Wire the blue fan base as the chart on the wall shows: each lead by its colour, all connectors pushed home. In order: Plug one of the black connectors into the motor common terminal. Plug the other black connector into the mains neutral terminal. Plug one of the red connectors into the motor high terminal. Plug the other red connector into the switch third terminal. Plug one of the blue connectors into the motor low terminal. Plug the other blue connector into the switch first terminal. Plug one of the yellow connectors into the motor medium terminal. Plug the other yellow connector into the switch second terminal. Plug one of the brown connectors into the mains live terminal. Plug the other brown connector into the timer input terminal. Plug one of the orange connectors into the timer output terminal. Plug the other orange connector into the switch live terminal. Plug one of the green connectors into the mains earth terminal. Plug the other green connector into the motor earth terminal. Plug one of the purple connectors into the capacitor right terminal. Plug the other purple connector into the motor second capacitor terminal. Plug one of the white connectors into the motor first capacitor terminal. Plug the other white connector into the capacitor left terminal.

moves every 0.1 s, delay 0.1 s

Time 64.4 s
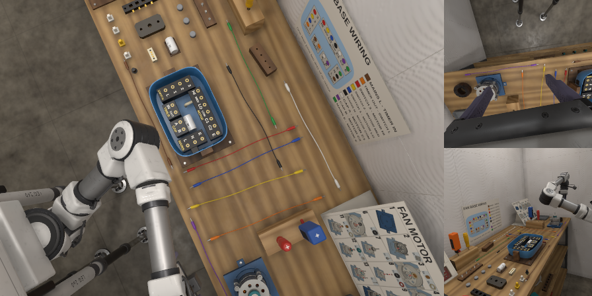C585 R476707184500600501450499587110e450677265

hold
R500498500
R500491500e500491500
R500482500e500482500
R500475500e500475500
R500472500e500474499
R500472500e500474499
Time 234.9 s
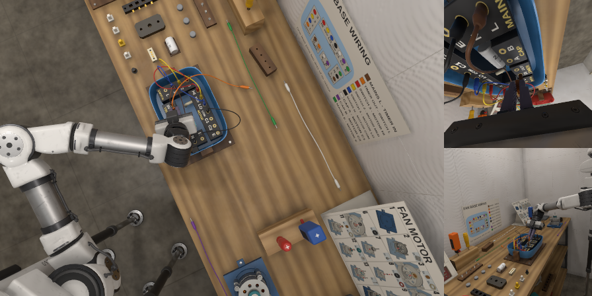C585 R460746298483577562403500474008e384677264

hold
hold
hold
hold
hold
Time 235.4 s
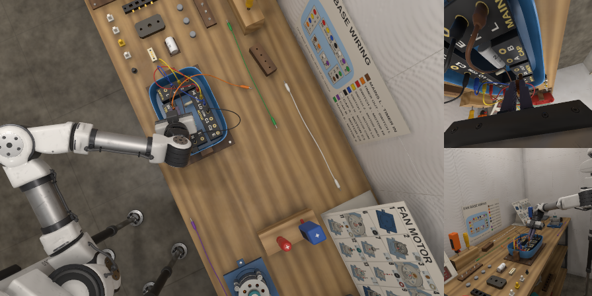C585 R460746298483577562403500474008e384677264

R499503499500500502500
R498506498500500503500
R499508499
R500508499
R500508500
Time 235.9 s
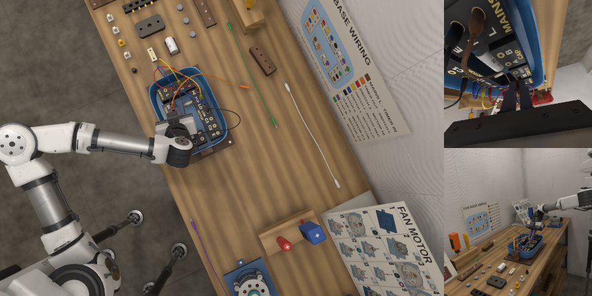C585 R460747297481576562403497474008e385678265

R500508500
R500505500
hold
hold
R500508500
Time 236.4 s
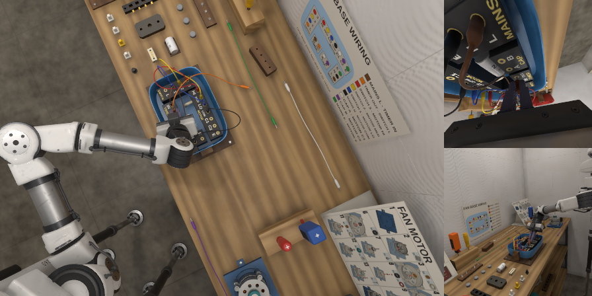C585 R460750297481576562403498474008e385680265

R500513500
R500516500
R500516500
R500515500
R500514500497500500500
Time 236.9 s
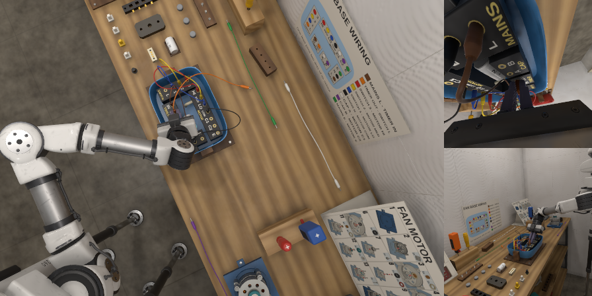C585 R460752297481574565403498474008e386682266

R500507500e498497499
R500499500
R500497500
hold
hold
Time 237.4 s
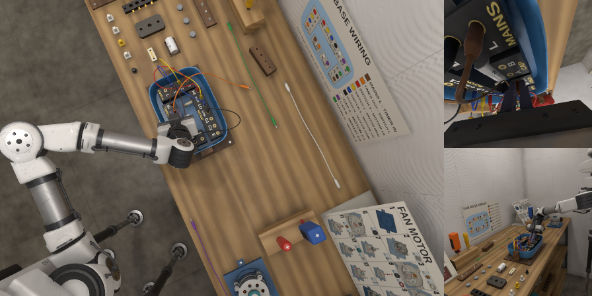C585 R460753298481576562403497474008e386681266

R500499500501500500510
R500500500500500500508
hold
hold
hold
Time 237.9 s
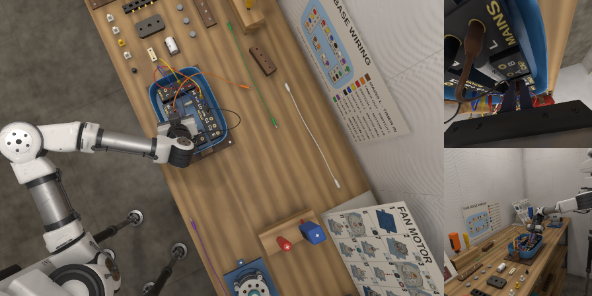C585 R460753298481577562403497474008e386681266

hold
hold
hold
R501495495
R503488491499499500500
R507477489496497499500
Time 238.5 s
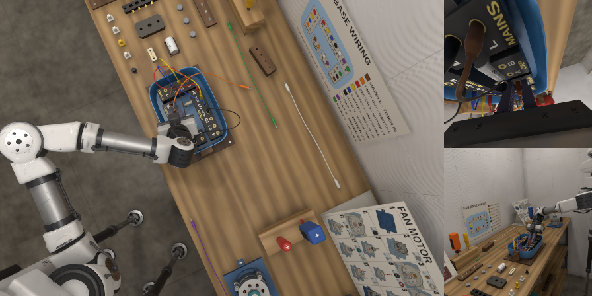C585 R460751296481576562403497474016e386680266

R510468490492494497500e503487499
R512462495487492495500e505488499
R513459500485490494510e505490500
R514459505483490493500e507493501
R515460507483490493500
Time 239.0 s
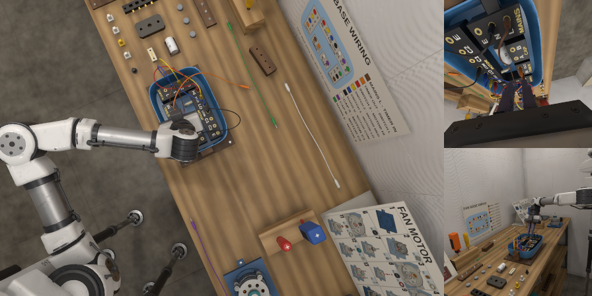C585 R466734294480587544407498462016e389675265

R518463511484489492500
R521467514485489492500
R527477518485489491500
R532487521485490491500e531505510
R535500522486489490500
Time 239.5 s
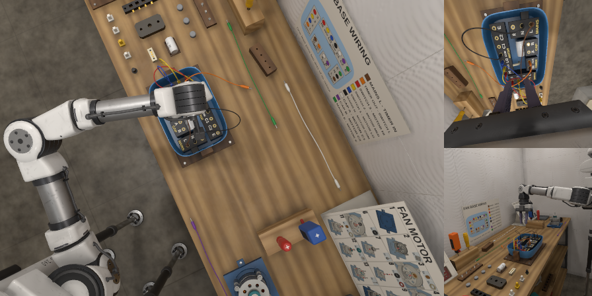C585 R475719300487597518415498448026e396675268

R535509523487489490500
R534516522487489489500
R534517522487490488500
R534518522488490488500
R534519522488489488500e529519503
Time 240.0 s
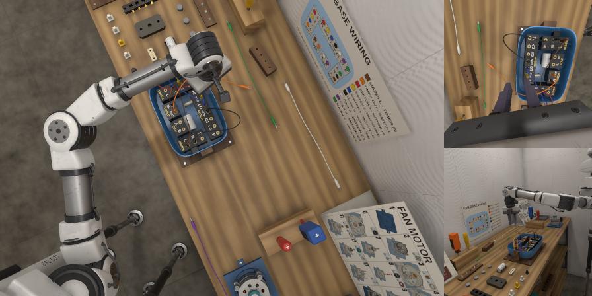C585 R494723312507599491427499432026e416686274

R533520521489489487500
R531522520489489486500
R529527518490489486500
R526532516490489486500
R521536512491489486500
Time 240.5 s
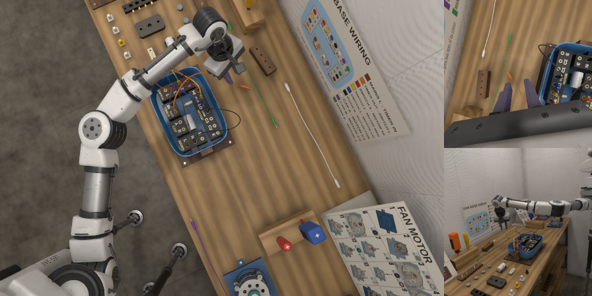C585 R508732321529593476439499421026e427694274

R515540508491489485500
R510542505492489484500e485539497
R506543503493490485500e481540494
R503541500494492487500e484537494
R502538499496494491500
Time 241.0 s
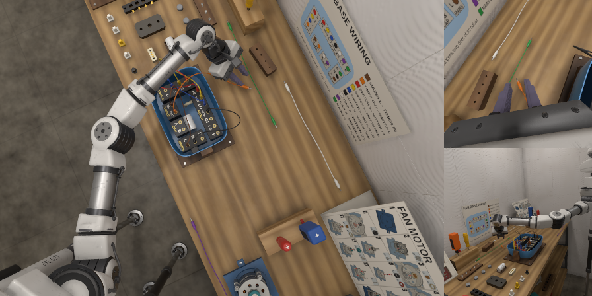C585 R516752325556577471454500411026e426712273

R502529499498496495500
R501519499
hold
R500503499
R500500500
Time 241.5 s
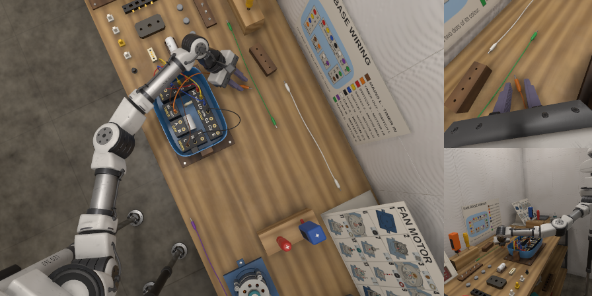C585 R517765324565570471459500409026e423723271

hold
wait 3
R503505500
R506509500
R506511499
R504509499
